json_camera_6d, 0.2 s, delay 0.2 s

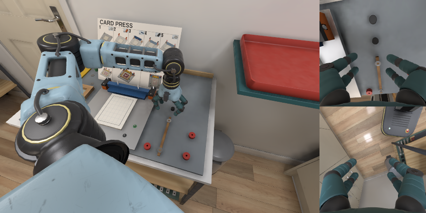R 429 337 215, 0 64 77, -77 -49 41, 70, tips 19 -43 131, 19 43 131, -19 43 131, -19 -43 131. L 38 7 605, -1 64 77, 91 33 -26, 59, tips 18 35 119, 19 -40 125, -19 -41 127, -19 38 123. Base. Head 47 50. Camera 534, 0 -64 -77
{"right": {"position": [0.429, 0.337, 0.215], "rotation": [-0.636, 0.589, -0.498, -0.771, -0.490, 0.407], "gripper": 0.070, "thumb": [0.019, -0.043, 0.131], "index": [0.019, 0.043, 0.131], "middle": [-0.019, 0.043, 0.131], "ring": [-0.019, -0.043, 0.131]}, "left": {"position": [0.038, 0.007, 0.605], "rotation": [0.416, -0.697, 0.584, 0.909, 0.327, -0.258], "gripper": 0.059, "thumb": [0.018, 0.035, 0.119], "index": [0.019, -0.040, 0.125], "middle": [-0.019, -0.041, 0.127], "ring": [-0.019, 0.038, 0.123]}, "base": [0.000, 0.000, 0.000], "head": [0.818, 0.872]}

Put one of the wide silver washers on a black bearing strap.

{"right": {"position": [0.429, 0.337, 0.215], "rotation": [-0.636, 0.589, -0.498, -0.771, -0.490, 0.406], "gripper": 0.070, "thumb": [0.019, -0.043, 0.131], "index": [0.019, 0.043, 0.131], "middle": [-0.019, 0.043, 0.131], "ring": [-0.019, -0.043, 0.131]}, "left": {"position": [0.048, 0.040, 0.617], "rotation": [0.451, -0.680, 0.578, 0.893, 0.346, -0.289], "gripper": 0.032, "thumb": [0.019, 0.025, 0.110], "index": [0.019, -0.023, 0.109], "middle": [-0.019, -0.023, 0.109], "ring": [-0.019, 0.026, 0.111]}, "base": [0.000, 0.000, 0.000], "head": [0.817, 0.872]}
